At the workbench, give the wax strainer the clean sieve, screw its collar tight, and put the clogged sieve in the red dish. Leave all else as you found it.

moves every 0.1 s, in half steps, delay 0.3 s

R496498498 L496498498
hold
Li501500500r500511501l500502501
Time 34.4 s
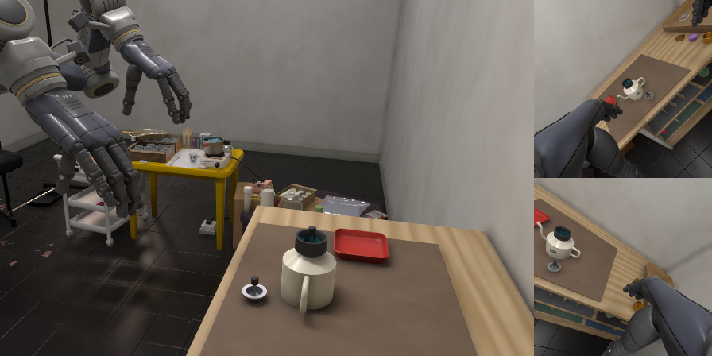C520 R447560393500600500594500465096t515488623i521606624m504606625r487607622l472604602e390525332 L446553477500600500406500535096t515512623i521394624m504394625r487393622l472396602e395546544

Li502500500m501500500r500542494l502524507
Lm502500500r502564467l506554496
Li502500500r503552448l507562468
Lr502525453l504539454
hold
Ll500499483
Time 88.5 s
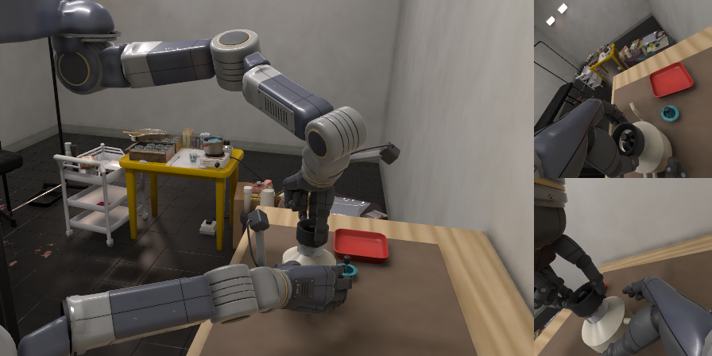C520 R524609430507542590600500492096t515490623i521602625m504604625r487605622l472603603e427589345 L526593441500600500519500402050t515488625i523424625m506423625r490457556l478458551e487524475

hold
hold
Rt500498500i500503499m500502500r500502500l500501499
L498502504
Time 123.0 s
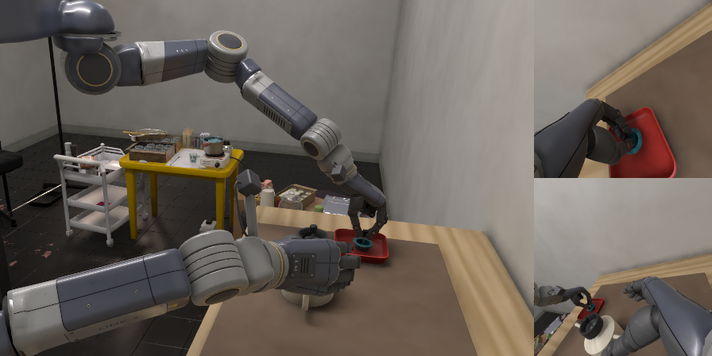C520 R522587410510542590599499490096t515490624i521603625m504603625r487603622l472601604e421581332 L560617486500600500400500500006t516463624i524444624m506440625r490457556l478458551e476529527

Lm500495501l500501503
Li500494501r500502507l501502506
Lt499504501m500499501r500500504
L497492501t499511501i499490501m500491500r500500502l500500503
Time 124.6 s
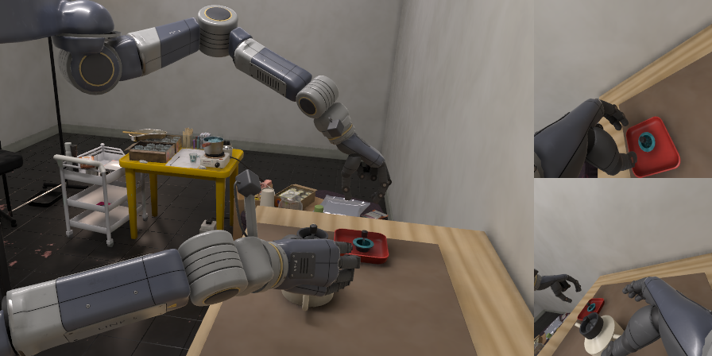C520 R522587410510542590599499490096t515490624i521603625m504603625r487603622l472601604e421581332 L557594485500600500400500500044t514483625i523424626m506424626r490460566l479461560e471516532

hold
hold
hold
hold
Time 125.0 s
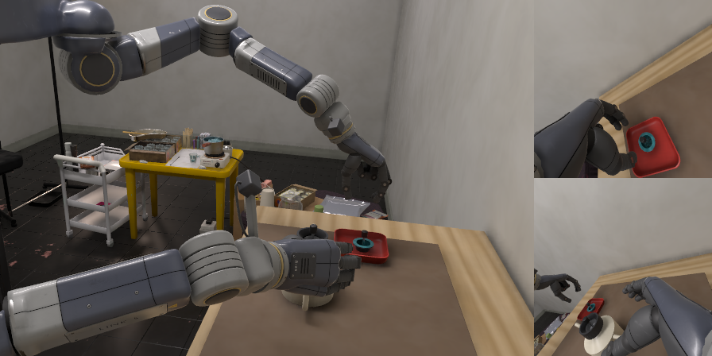C520 R522587410510542590599499490096t515490624i521603625m504603625r487603622l472601604e421581332 L557594485500600500400500500044t514483625i523424626m506424626r490460566l479461560e471516532

hold
hold
hold
hold
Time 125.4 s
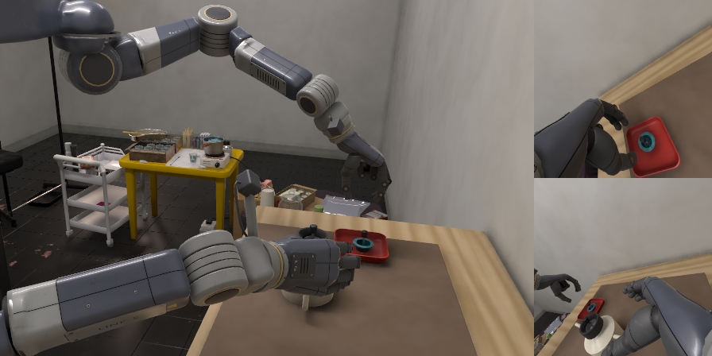C520 R522587410510542590599499490096t515490624i521603625m504603625r487603622l472601604e421581332 L557594485500600500400500500044t514483625i523424626m506424626r490460566l479461560e471516532

hold
hold
hold
hold
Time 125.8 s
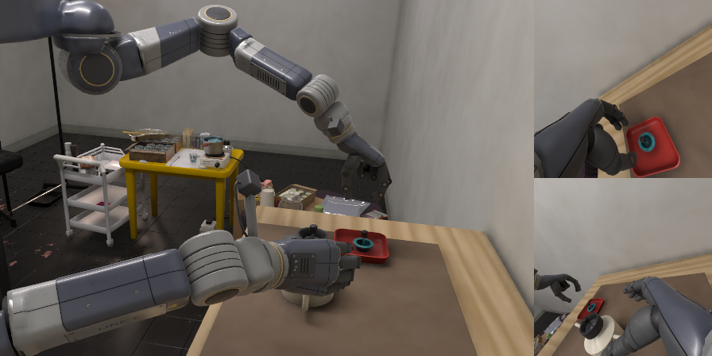C520 R522587410510542590599499490096t515490624i521603625m504603625r487603622l472601604e421581332 L557594485500600500400500500044t514483625i523424626m506424626r490460566l479461560e471516532

done
